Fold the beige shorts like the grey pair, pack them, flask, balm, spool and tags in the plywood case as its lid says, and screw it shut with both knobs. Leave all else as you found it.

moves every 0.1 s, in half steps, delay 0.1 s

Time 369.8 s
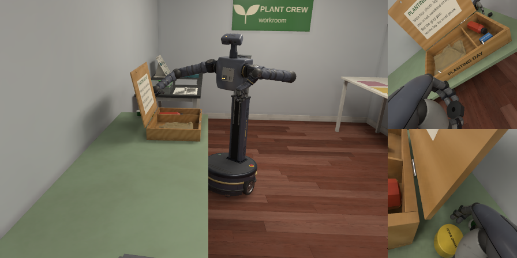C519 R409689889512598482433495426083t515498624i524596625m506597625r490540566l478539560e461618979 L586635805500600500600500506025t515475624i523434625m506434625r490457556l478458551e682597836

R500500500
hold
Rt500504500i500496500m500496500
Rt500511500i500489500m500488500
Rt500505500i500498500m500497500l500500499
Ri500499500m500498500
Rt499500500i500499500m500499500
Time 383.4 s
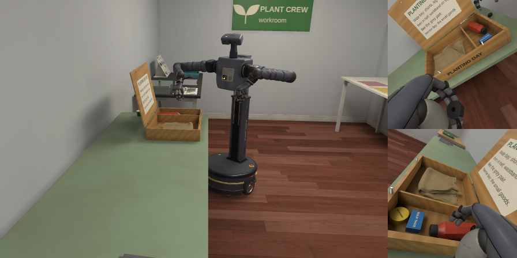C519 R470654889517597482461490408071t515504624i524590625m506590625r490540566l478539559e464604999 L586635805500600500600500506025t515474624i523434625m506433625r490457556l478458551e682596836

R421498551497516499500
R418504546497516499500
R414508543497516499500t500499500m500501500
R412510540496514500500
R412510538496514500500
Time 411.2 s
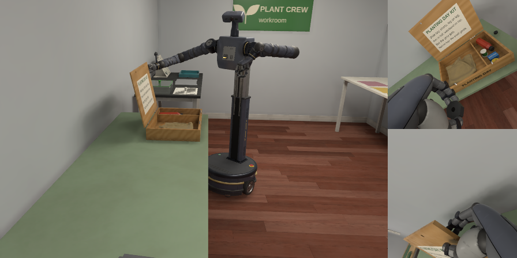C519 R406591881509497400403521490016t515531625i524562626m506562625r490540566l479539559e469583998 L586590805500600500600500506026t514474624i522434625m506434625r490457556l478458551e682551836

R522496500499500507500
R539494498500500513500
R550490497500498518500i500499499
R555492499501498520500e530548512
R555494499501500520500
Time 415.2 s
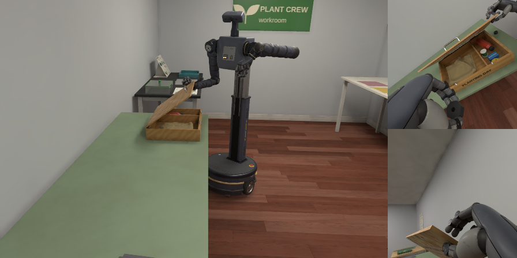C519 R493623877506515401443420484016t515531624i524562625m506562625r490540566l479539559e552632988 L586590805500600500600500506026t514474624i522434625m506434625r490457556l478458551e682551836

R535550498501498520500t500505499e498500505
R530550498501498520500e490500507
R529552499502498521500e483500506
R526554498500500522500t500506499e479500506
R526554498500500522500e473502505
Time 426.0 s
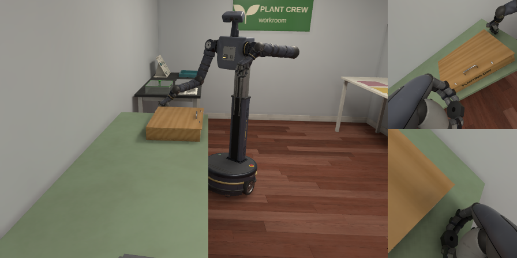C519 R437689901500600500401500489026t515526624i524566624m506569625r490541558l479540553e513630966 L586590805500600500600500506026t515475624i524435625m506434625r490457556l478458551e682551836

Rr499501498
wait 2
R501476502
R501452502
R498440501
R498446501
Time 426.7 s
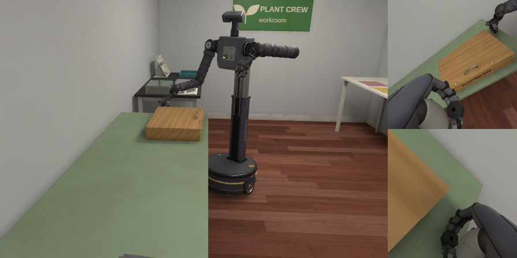C519 R437683901500600500401500489026t515526624i524566624m506569625r490542556l478541552e513630967 L586590805500600500600500506026t515475624i524435625m506434625r490457556l478458551e682551836

R498466501
hold
R500500500
hold
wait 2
R510476502500494500500 L502514499500504500500
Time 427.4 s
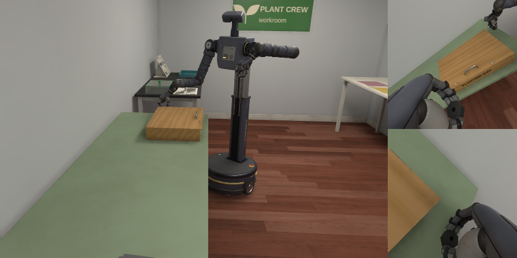C519 R437677901500600500401500489026t515526624i524566624m506569625r490542556l478541552e512630967 L586590805500600500600500506026t515475624i524435625m506434625r490457556l478458551e682551836

R521450501500486500500 L505528497500508500500
R528432502500480500500 L509538495500512500500
R531426500500474500500 L509544495500516500500
R536424500500470500500t503519495i498493499r500501499l500501499 L509546495500518500500
R539430498499470498500e483492533 L507544496500518500500
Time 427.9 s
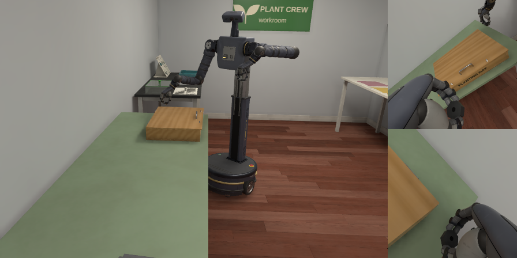C519 R443662901499600500404499472026t515526624i524566624m506569625r490542556l478541552e512630974 L587599804500600500600500496026t515475624i524435625m506434625r490457556l478458551e682552836

R543446496499468498500 L506538495500516500500
R546462494502466499500 L506532495500512500500
R548476494502466499500 L505526497500510500500
R550484493500466500500 L505520497500510500500
R552490492499464498500t500518495i499492498 L504520498500510500500
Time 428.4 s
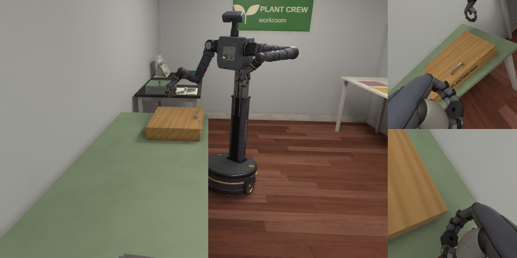C519 R455650899499600500417500445027t516526624i523567625m506569625r490543555l478542551e509628982 L589608803500600500599500483026t515475624i524435625m506434625r490457556l478458551e680552835

R552492492499464498500 L504520498500510500500
R550490493499466498500 L503518496500510500500
R550490493500466500500 L504518496500510500500
R552490492500464500500 L504520498500510500500
R552492492500464500500 L504520498498510501500
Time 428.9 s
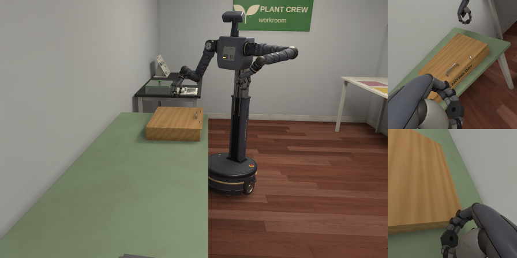C519 R469648897499600500439500421027t515526624i523566625m506569625r490543555l478542551e508626989 L590613802500600501597500474026t515475624i524435625m506434625r490457556l478458551e679552833

R552490492499466498500 L503518496498508501500
R552490492499466498500 L504518496500508500500
R550490493500466500500 L504518496500510500500
R552490492500466500500 L504520498500510500500
R552490492500466500500 L504520498500510500500
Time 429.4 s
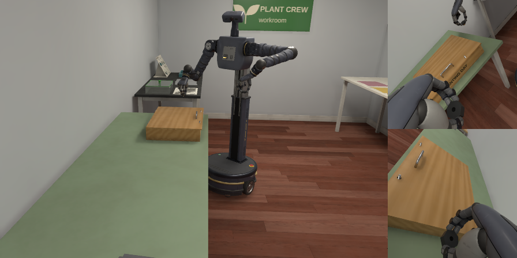C519 R483645895499600500468500405027t515526624i523566625m506569625r490543555l478542551e505624991 L591618801500600500594500465026t515475624i524435625m506434625r490457556l478458551e677553831

R552490492499464498500 L504520498500510500500
R547490492499464498500 L504518498500510500500
R544490494500466500500 L504516498499510498500
R539492494502472499500 L503514496500508500500
R533494495502480499500 L501512497500504500500
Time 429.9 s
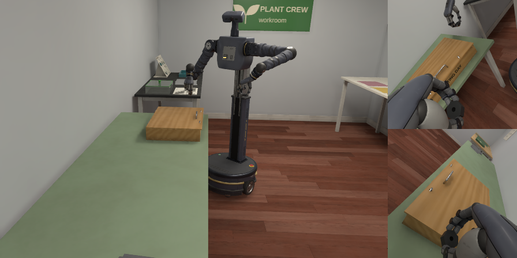C519 R496643893499600500499500400027t515526624i523566625m506569625r490543555l478542551e501622990 L592623801500600500590500457026t515475624i524435625m506434625r490457556l478458551e674553829

R520496495 L502508499500502500500
hold
R501500502499500498500
L500498500
R498500501
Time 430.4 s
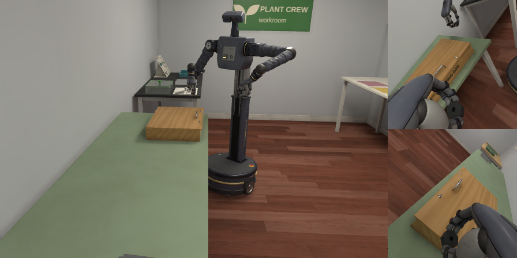C519 R500642892500600500506500400027t515526624i523566625m506569625r490543555l478542551e501622990 L592625800500600500590500455026t515475624i524435625m506434625r490457556l478458551e674553829

hold
hold
B500500502
B500500509
B500500520
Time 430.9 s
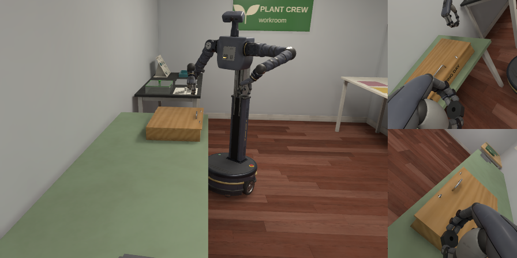C519 R500642891500600500506500400027t515526624i523566625m506569625r490543555l478542551e500622989 L593625800500600500590500456026t515475624i524435625m506434625r490457556l478458551e675553830

B501500531
R504500498 L504500500 B501500541
B500500550
B500500558
R503498501 B500500564
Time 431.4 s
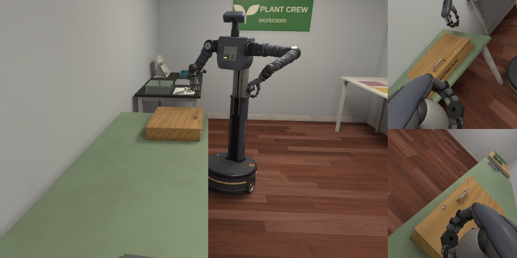C519 R509642878500600500520500402027t515526624i523566625m506569625r490543555l478542551e495622973 L614625801500600500595500469026t515475624i524435625m506434625r490457556l478458551e693553845

B501500570
L501500502 B501500574
B501500578
L502500499 B501500581
B501500581
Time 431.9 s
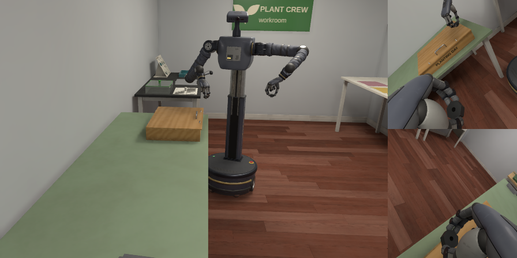C519 R530642858500600500546500411027t515526624i523566625m506569625r490543555l478542551e491622944 L652625812500600500600500496026t515475624i524435625m506434625r490457556l478458551e717553876

L501498502 B501500580
B501500578
B501500574
B501499569
Rt500518495m500488495 B501499563
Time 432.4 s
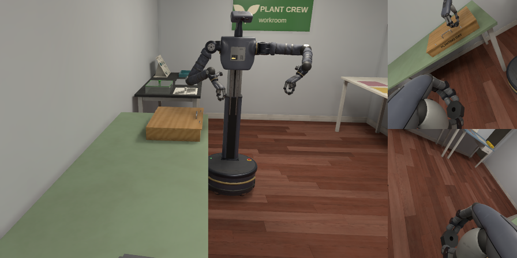C519 R558642844500600500570500428027t515526624i523566625m506569625r490543555l478542551e496622916 L688625835500600500597500525026t515475624i524435625m506434625r490457556l478458551e732553914

L497500499 B501499555
Lt503479494m499511496 B501499547
B501499538
R497500499 B501499529
B501499518
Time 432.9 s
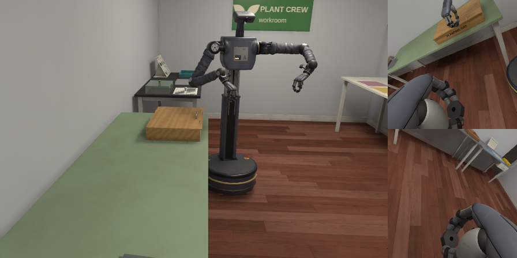C519 R577642839500600500581500442027t514526624i523566625m507569625r490543555l478542551e502622900 L707625854500600500591500542025t517475624i524434625m506434625r490457556l478458551e735553937

R497500499 L497498499 B501499508
R496500500 L496498497t500479494 B505499502
B514499500
B525499502
R501504493500500500500 B535500508
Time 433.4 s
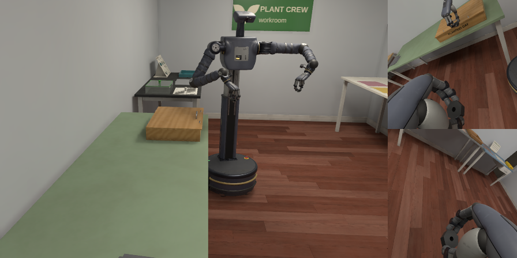C519 R578641836500600500582500442027t514526624i523566625m507569625r490543555l478542551e502622895 L707624851500600499591500542025t517475624i524434625m505434625r490457556l478458551e736553930

B544500511
B552501511
Lt499479494 B558501510
R501500497 B563502509
B567502507
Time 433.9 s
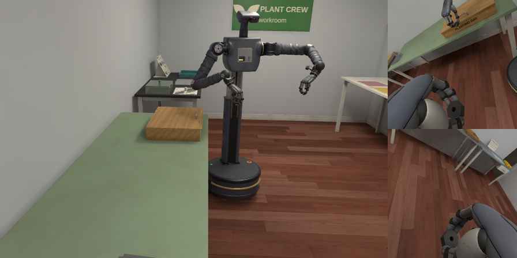C519 R583642809500600500582500443027t514526624i523566625m507569625r490543555l478542551e507622866 L712624825500600500590500543025t516475624i524434625m505434625r490457556l478458551e741553903

B568502506
Rt502518495m499488496 L501502497 B568502504
B566502503
B562502502
B556502500
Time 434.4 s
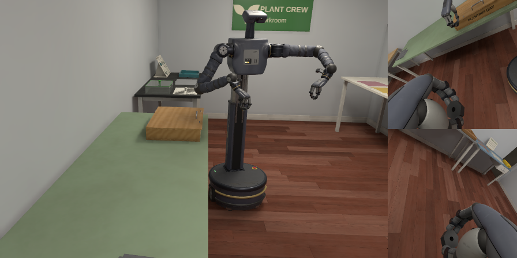C519 R591642772500600500583500444026t515526624i523566625m506569625r490543555l478542551e514622830 L720625790500600500590500544025t515474624i524434625m505434625r490457556l478458551e747553870

B550502499
B542502498
B532502497
B522502496
B511502495
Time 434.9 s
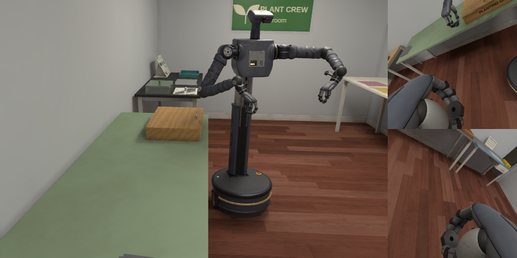C519 R596642749500600500583500444026t515526624i523566625m506569625r490543555l478542551e518622809 L725625767500600500590500544025t515474624i524434625m505434625r490457556l478458551e751553850

B503502494
B499502491
B499502486
Lt499480494 B500502479
R498502496 B500502471
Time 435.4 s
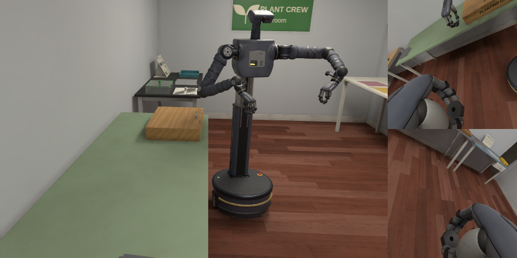C519 R592642750500600500581500441026t515526624i523566625m506569625r490543555l478542551e516622813 L721624763500600500591500541025t515474624i524434625m505434625r490457556l478458551e751553843

B500502463
L496498497 B500502455
R497498504 B501502449
B500502443
B500502438
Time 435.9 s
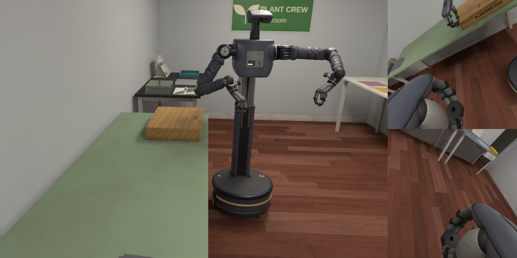C519 R575642754500600500570500429026t515526624i523566625m506569625r490543555l478542551e510622830 L704624746500600500597500526025t515474624i524434625m505434625r490457556l478458551e746553818

B500502433
R498500501 L498500501 B501502429
B501502424
B501502421
B501502418
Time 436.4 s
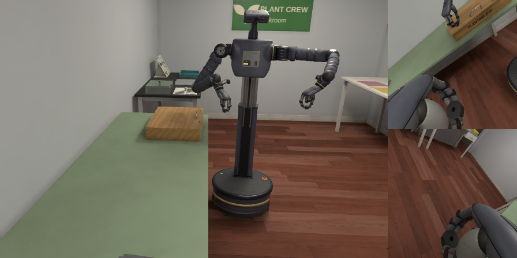C519 R549642767500600500549500413026t515526624i523566625m506569625r490543555l478542551e507622859 L672625725500600500600500499025t515474624i524434625m505434625r490457556l478458551e731553783

B501502417
L500500500500502500500 B501502415
B501502415
B501502416
B500502417
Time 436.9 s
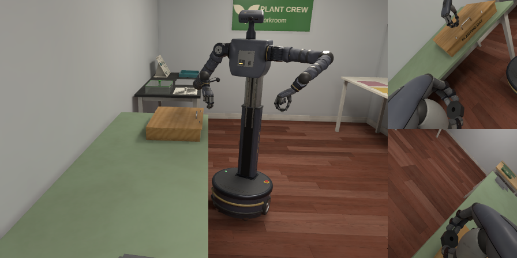C519 R524642791500600500520500402026t515526624i523566625m506569625r490543555l478542551e513622891 L628625712500600500595500467025t515474624i524434625m505434625r490457556l478458551e702553749

B500502418
B501502421
B501502425
B501502428
B501502432
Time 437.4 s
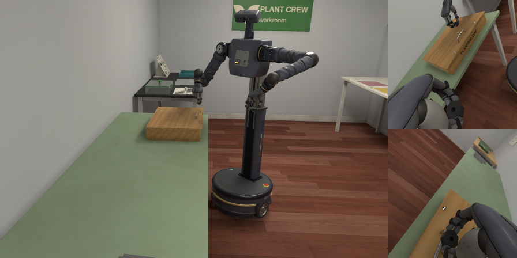C519 R509642819500600500490500401026t515526624i523566625m506569625r490543555l478542551e527622918 L585625714500600500581500441025t515474624i524434625m505434625r490457556l478458551e667553727

B501502437
B501502443
Rt503517495i499492497 L503498501 B501502450
B501502456
B501503462
